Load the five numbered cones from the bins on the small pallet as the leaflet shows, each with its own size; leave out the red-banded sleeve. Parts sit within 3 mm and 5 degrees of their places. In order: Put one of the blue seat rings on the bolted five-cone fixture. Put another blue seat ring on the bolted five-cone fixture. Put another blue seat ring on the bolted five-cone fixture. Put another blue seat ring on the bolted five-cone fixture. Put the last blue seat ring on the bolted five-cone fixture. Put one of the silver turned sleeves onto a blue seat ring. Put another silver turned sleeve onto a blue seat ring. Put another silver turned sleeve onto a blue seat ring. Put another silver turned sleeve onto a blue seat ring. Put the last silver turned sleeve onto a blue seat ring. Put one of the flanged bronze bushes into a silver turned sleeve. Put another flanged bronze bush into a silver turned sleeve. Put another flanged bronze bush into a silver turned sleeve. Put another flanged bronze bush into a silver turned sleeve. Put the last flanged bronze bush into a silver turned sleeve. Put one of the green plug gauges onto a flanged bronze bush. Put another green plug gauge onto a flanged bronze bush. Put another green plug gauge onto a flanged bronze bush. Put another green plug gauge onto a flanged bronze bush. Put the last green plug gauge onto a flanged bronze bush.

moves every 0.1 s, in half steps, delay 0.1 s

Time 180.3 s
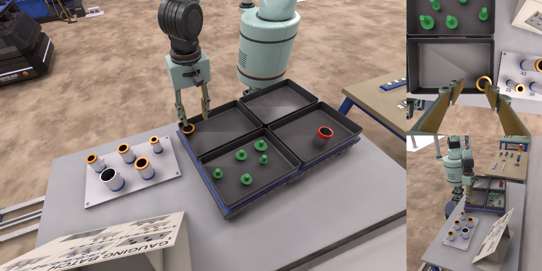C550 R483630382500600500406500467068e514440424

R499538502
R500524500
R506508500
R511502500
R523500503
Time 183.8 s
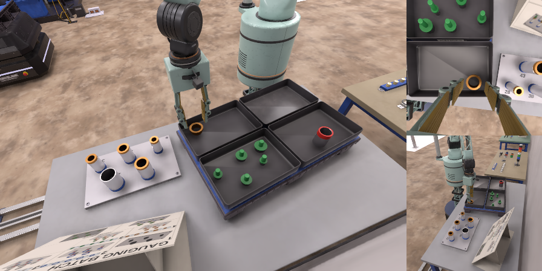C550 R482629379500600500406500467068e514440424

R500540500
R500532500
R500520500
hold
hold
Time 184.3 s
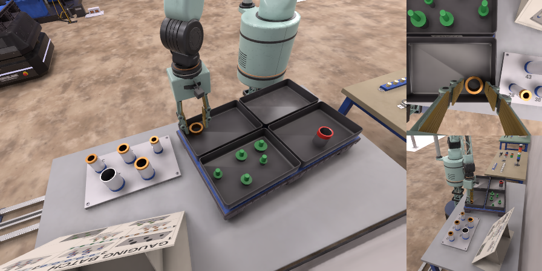C550 R482636379500600500406500467068e512445420

hold
R500500500500500500460
R500500500500500500460
R499500502500500500460
R500500500500500500460
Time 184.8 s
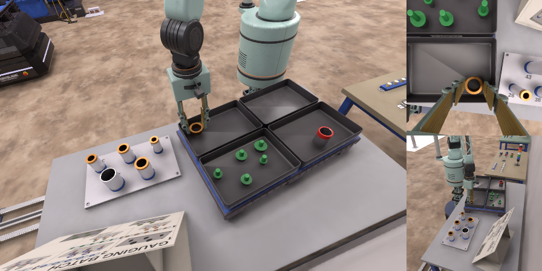C550 R482636379500600500406500467055e512445420

R500500500500500500490
R500500500500500500490
R500500500500500500490
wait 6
R500488500
R500474500
R500448500
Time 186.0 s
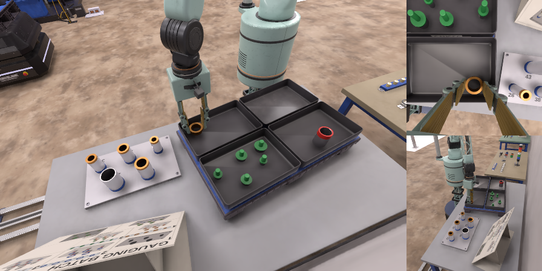C550 R482635379500600500406500467055e513443421

R498428499
R490414494
R474416483
R449436467
R427456451
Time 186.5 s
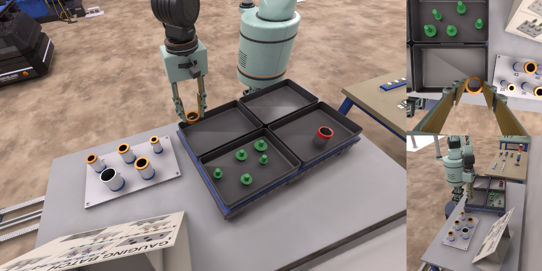C550 R477613375500600500406499467055e517432430

R412482441
R406500439
R404512438
R404518438
R406520439
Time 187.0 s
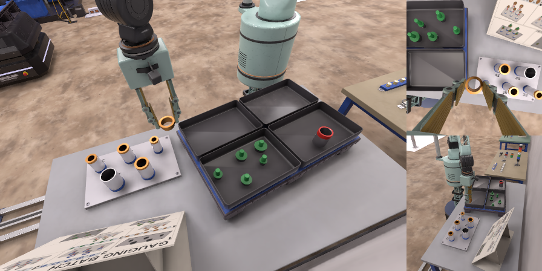C550 R454612361502600502406502467055e504446424

R406524439
R404524438
R405524436
R407524437
R408528439
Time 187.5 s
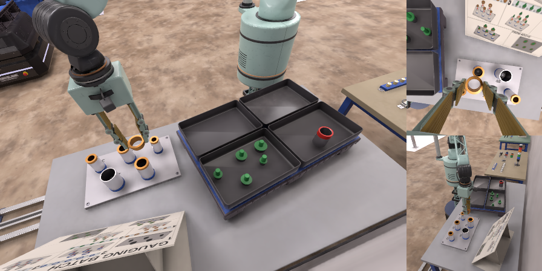C550 R429617344502600502406503467055e491469416

R411532443
R418536448
R434540456
R452540468
R473532481
